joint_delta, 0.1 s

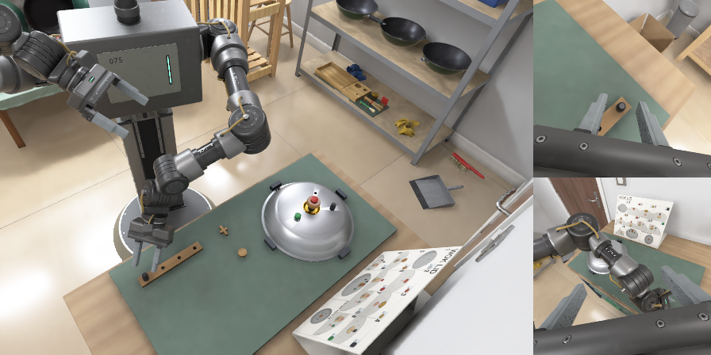R joints 119 40 -63 144 -66 1 -29, 399 -67 1321, 46 69 -56, 85 -53 4, 110. L joints 86 -3 -108 88 -44 -35 -46, 569 -132 938, 51 -40 -76, -61 -79 0, 44. Torso joints 788. Base. Camera 1082 -99 1904, -55 33 -77, 40 91 10

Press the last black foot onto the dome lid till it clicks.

L494495496489515504483500 B500500500
